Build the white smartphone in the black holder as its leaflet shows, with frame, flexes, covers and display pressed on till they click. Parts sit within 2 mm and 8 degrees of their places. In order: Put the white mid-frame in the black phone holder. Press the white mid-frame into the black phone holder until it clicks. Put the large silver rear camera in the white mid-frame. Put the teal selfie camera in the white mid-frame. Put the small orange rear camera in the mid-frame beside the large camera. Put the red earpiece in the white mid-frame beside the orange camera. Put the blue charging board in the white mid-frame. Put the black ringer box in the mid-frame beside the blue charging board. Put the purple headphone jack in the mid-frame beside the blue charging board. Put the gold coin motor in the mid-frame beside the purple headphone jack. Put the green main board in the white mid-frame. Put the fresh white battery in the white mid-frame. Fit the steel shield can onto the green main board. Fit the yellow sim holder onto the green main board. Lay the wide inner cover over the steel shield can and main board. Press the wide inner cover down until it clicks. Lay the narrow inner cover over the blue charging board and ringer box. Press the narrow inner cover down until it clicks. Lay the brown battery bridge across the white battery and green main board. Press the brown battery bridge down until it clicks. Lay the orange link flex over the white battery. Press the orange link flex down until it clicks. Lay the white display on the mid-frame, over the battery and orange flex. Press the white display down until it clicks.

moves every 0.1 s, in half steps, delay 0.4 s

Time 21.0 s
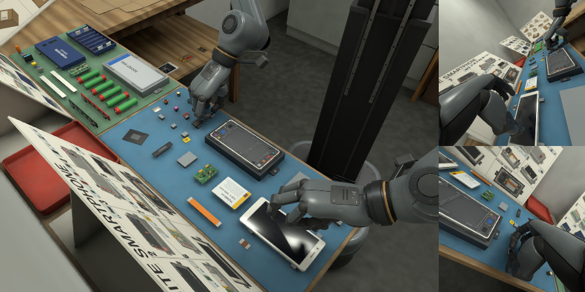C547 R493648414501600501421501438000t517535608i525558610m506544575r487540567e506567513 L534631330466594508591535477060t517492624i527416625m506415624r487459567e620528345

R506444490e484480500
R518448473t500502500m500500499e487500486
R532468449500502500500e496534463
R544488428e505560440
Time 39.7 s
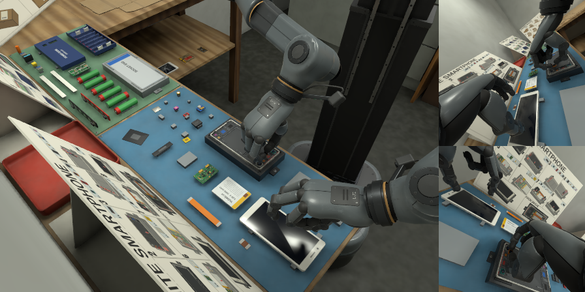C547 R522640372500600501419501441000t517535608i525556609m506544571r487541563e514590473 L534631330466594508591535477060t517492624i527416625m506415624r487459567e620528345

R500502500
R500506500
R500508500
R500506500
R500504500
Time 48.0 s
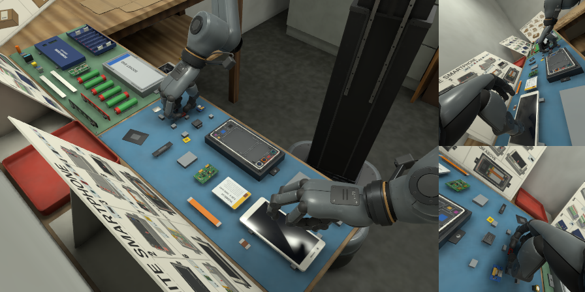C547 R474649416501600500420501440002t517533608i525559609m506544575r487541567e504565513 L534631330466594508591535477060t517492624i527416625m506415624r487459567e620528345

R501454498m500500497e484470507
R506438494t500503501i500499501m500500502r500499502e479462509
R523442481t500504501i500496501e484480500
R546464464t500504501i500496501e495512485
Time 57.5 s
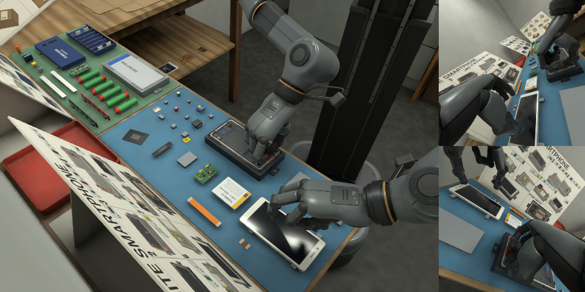C547 R525643376500600501421501439004t517531608i525559609m506544571r487540563e516590476 L534631330466594508591535477060t517492624i527416625m506415624r487459567e620528344

R494468506r500500501
R481464521m500500501r500500501
R464466542e472478544
R449480560
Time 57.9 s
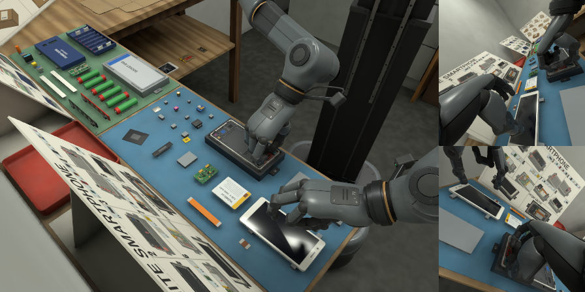C547 R525643376500600501421501439007t517530607i525562609m506544573r487540565e516590476 L534631330466594508591535477060t517492624i527416625m506415624r487459567e620528344

R434494573500498500500
R429500582
R428500583e471434590
R428502583e472426583
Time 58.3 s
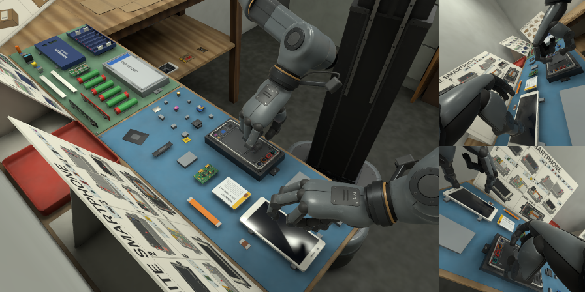C547 R521636380500600501421501438011t517527607i526565609m506544574r487540566e513588482 L534631330466594508591535477060t517492624i527416625m506415624r487459567e620528344

R428502581500498500500
R430502580
R434504577
R447516564
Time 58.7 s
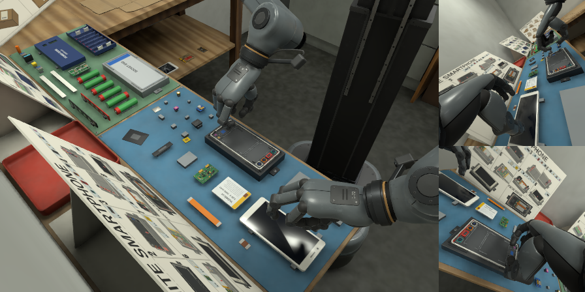C547 R506635397501600501422501438011t517527607i526565609m506544575r487540566e506577500 L534631330466594508591535477060t517492624i527416625m506415624r487459567e620528344

R462532545e501470522
R480540523e504498505
R492536507
R500522500
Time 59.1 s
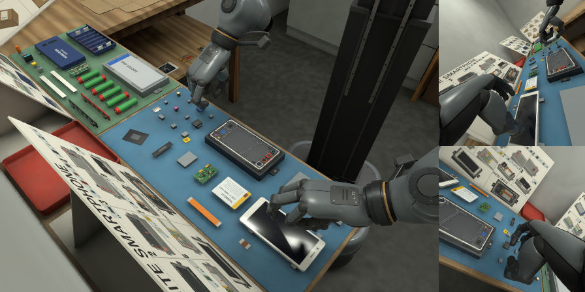C547 R491635414501600500423501437011t517527607i526565609m506544575r487540566e503560516 L534631330466594508591535477060t517492624i527416625m506415624r487459567e620528344

R503506499500498500500
hold
hold
R497510501
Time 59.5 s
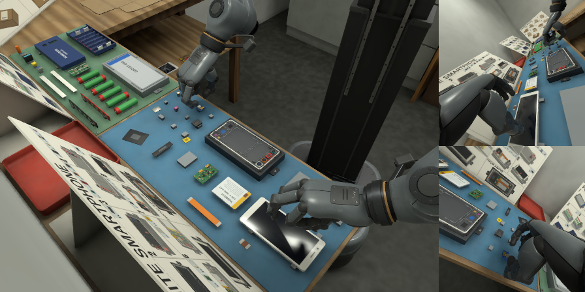C547 R486643420501600500422501437011t517527607i526565609m506544575r487540566e504558519 L534631330466594508591535477060t517492624i527416625m506415624r487459567e620528344

R498518499502502501500
R500518500
R500516500
R500510500
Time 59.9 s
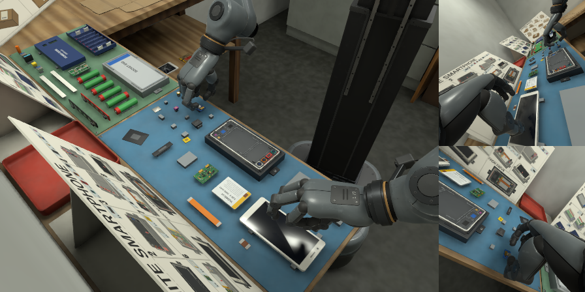C547 R486643420501600500423501436011t517527607i526565609m506544575r487540566e504558518 L534631330466594508591535477060t517492624i527416625m506415624r487459567e620528344

hold
hold
Rt501502500i500497500
Rt500505500i499495500
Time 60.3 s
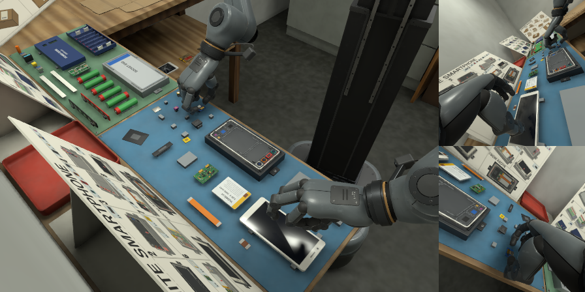C547 R486647420500600501422501437011t517527607i526565609m506544575r487540566e506561517 L534631330466594508591535477060t517492624i527416625m506415624r487459567e620528344

hold
Ri500495500
Rt500497500i500499499
Rt501499499i500497498m500500499r500500499
Rm500500497r500500497
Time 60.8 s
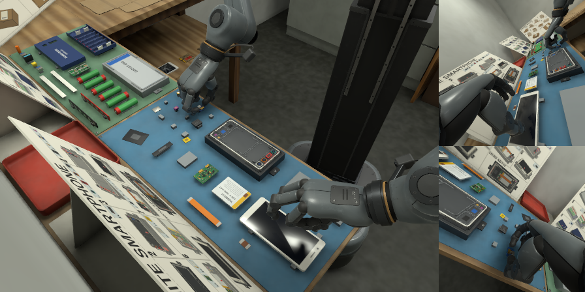C547 R486648420500600501422501437006t517530607i525562609m506544575r487540566e506561517 L534631330466594508591535477060t517492624i527416625m506415624r487459567e620528344

R500484500t501502499
R500466500i500498500m500500497r500500497
R504448493499502502500m500500497r500500498
R513442482i500497499m500500497r500501498
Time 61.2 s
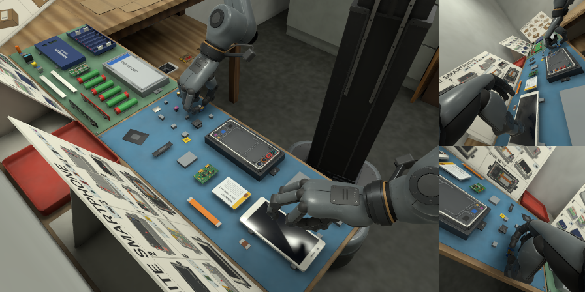C547 R486648420500600501422501437006t517529607i525560608m506544574r487540566e506561517 L534631330466594508591535477060t517492624i527416625m506415624r487459567e620528344

R524458459500502500500r500501498e485510478
R537480436e489544455
R544494419500504500500e499570437
R549500415e505576427
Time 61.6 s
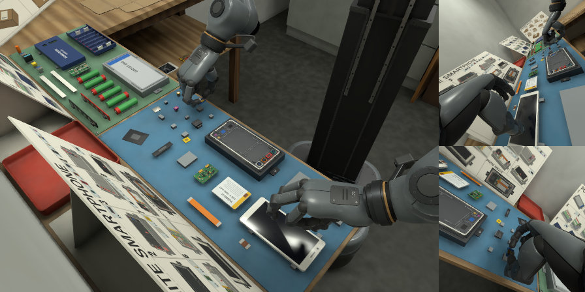C547 R486639419500600500422500438006t517529607i525560609m506544570r487540563e504558519 L534631330466594508591535477060t517492624i527416625m506415624r487459567e620528344

R543508426500502500500e510564432
R534518446500502500500e513548445
R520526470e512530468
R507528488e508516486
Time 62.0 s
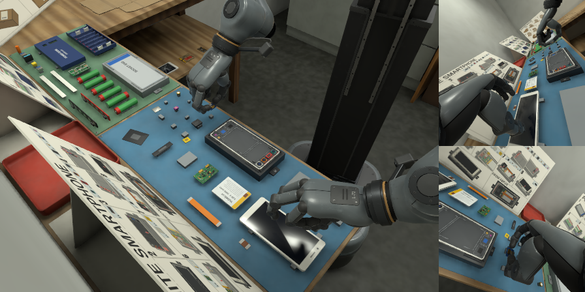C547 R494636405500600501420500439006t517529607i525560609m506544569r487541561e503566510 L534631330466594508591535477060t517492624i527416625m506415624r487459567e620528344

R501520498498500499500
hold
hold
hold
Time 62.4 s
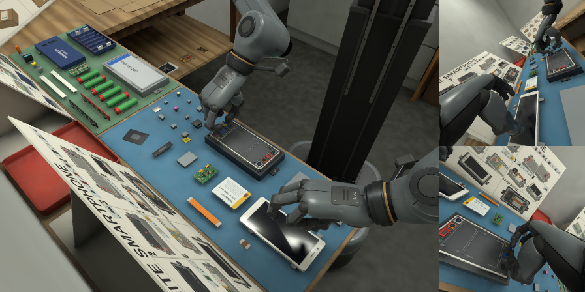C547 R500640395500600501420500440006t517529607i525560609m506544569r487541561e505577498 L534631330466594508591535477060t517492624i527416625m506415624r487459567e620528345

R498504499
R497508501501502498500
R497508501
R500506500500500500500
hold
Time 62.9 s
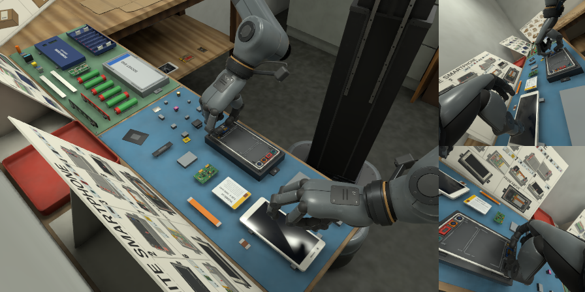C547 R500642395500600500420500440006t517529607i525560609m506544569r487541561e506578498 L534631330466594508591535477060t517492624i527416625m506415624r487459567e620528344

hold
R500500500
hold
hold
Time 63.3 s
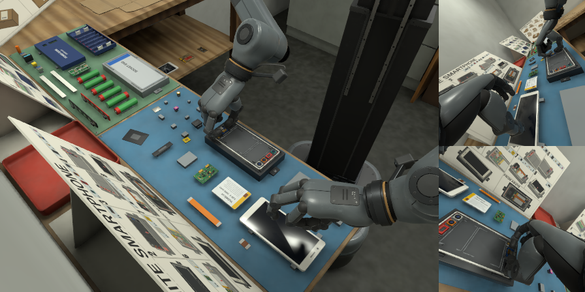C547 R500643395501600501419501441006t517529607i525560609m506544569r487541561e506578498 L534631330466594508591535477060t517492624i527416625m506415624r487459567e620528344

hold
Rt500501500i500498499
Rt500500499i500499500
Rt500499500i500501500
Rt500498500i500503500
Rt500497500
Rt500499500i500504500m500500503r500499503
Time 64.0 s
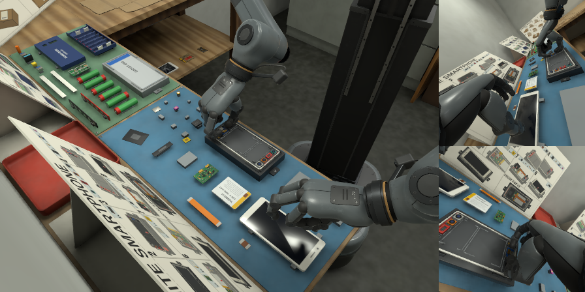C547 R500643395501600501419501441006t517529607i525560609m506544569r487541561e506578498 L534631330466594508591535477060t517492624i527416625m506415624r487459567e620528344

R500492500t500498500i500505500m500500504r500499504
R500478500m500500505r500499504
R491468508500502500500r500500503
R473462519m500500502
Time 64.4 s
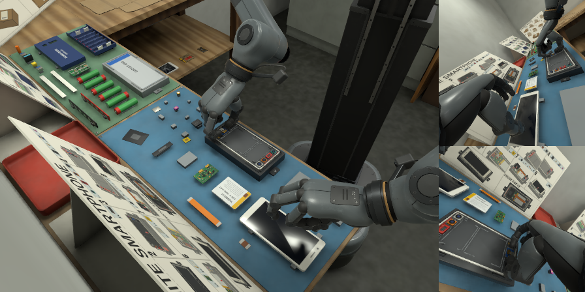C547 R500643395501600501419501441009t517528607i525562609m506544569r487541561e506578498 L534631330466594508591535477060t517492624i527416625m506415624r487459567e620528344

R456468532500502500500
R442484540500504500500m500500501r500500501e481456537
R441506542500504500500e486462531
R450526534500504500500e496478523
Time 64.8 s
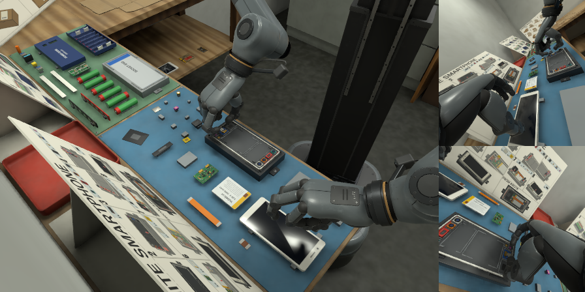C547 R499639395501600500419501441013t517526607i526566609m506544574r487540565e505577499 L534631330466594508591535477060t517492624i527416625m506415624r487459567e620528344

R466536522e503494511
R485536510e507506500
R498526503e507510495
R503512499
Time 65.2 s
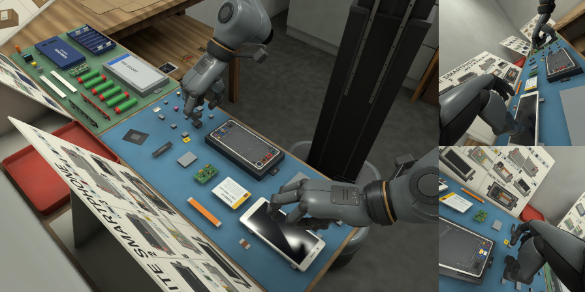C547 R488636403501600500418501443013t517526607i526566609m506544575r487540567e502569506 L534631330466594508591535477060t517492624i527416625m506415624r487459567e620528344

R502504501500502500500
R500500500
hold
R500504500
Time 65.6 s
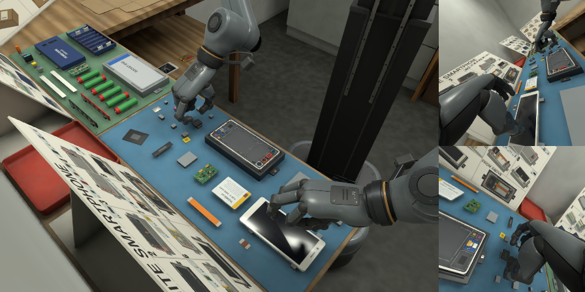C547 R484643406501600500417501444013t517526607i526566609m506544575r487540567e503569507 L534631330466594508591535477060t517492624i527416625m506415624r487459567e620528344

R500512500502500501500
R500518500
R500518500
R500512500
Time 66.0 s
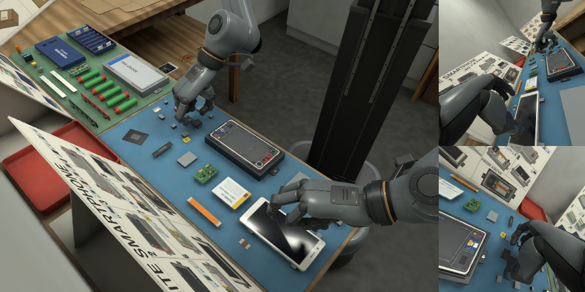C547 R484643406501600500417501445013t517526607i526566609m506544575r487540567e503569507 L534631330466594508591535477060t517492624i527416625m506415624r487459567e620528344

R500506500
hold
hold
hold
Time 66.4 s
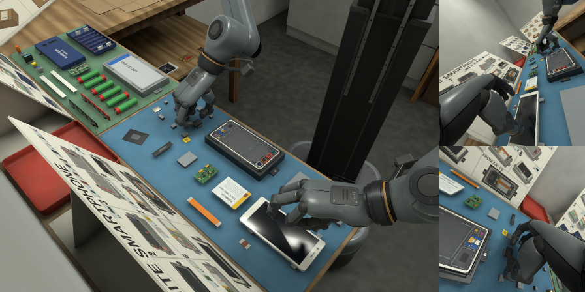C547 R484647406500600501417501445013t517526607i526566609m506544575r487540567e504571506 L534631330466594508591535477060t517492624i527416625m506415624r487459567e620528344

Rt500504500i500495500
hold
hold
Rt500503500i500495500
Rt500498500i500497500
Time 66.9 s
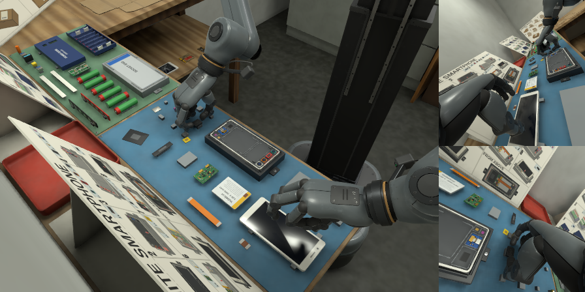C547 R484647406500600501417501445013t517526607i526566609m506544575r487540567e504571506 L534631330466594508591535477060t517492624i527416625m506415624r487459567e620528344

Rt500499500i500498499m500500499r500500499
R500494500t501500499m500500497r500500497
R500482500t501503499i500498499
R503464499m500500497r500500497
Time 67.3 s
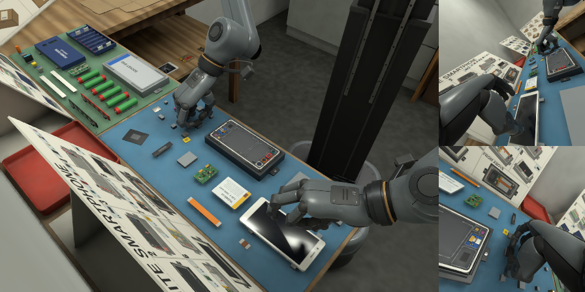C547 R484647406500600501417501445007t517529608i525561609m506544575r487540567e504571506 L534631330466594508591535477060t517492624i527416625m506415624r487459567e620528344

R507448500499498502500t500503499m500500497r500500497
R521450496m500500497e488482505
R541464489500498500500r500501498
R560480480500496500500
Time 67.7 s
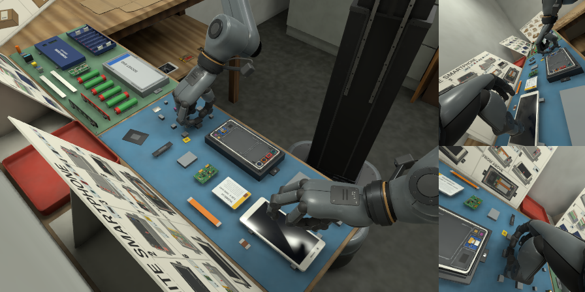C547 R484645406501600501417501445008t517528607i525561609m506544572r487540564e504571506 L534631330466594508591535477060t517492624i527416625m506415624r487459567e620528344

R573494478500496500500
R569504477500496500500
R555516481
R537526489501498498500
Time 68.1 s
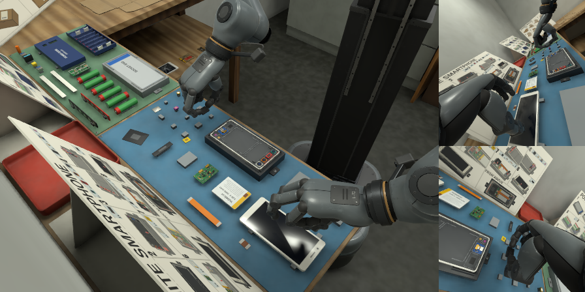C547 R490636405500600500418500443007t517529607i525561609m506544569r487541561e502568507 L534631330466594508591535477060t517492624i527416625m506415624r487459567e620528344

R516528496e505510491
R504522500e499502497
hold
hold
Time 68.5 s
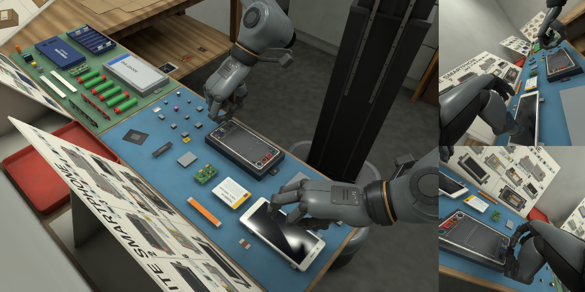C547 R503638400500600501419500441007t517529607i525561609m506544569r487541561e507575503 L534631330466594508591535477060t517492624i527416625m506415624r487459567e620528344

hold
R498504499
R497506498
R498506499
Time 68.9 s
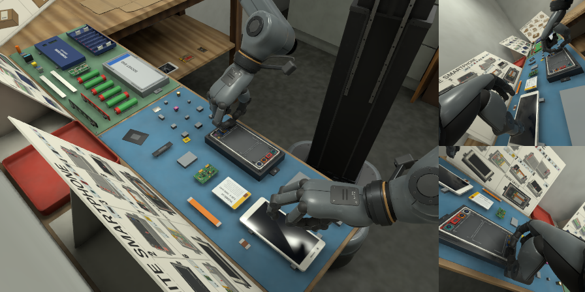C547 R505641400500600501419501441007t517529607i525561609m506544569r487541561e508577502 L534631330466594508591535477060t517492624i527416625m506415624r487459567e620528344

R500506500
hold
hold
hold
R501500498
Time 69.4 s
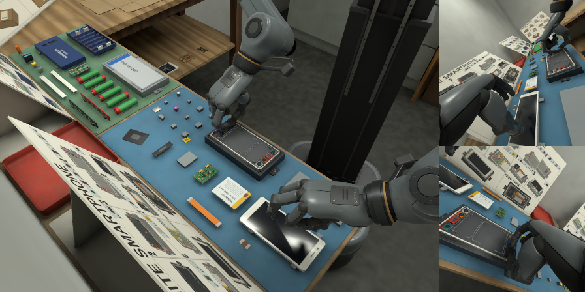C547 R504642400500600501419501441007t517529607i525561609m506544569r487541561e508577502 L534631330466594508591535477060t517492624i527416625m506415624r487459567e620528344

Rt500501500i500498499
Ri500499500
Rt500499500i500501500
Rt500498500i500502500
Rt500497500i500503500
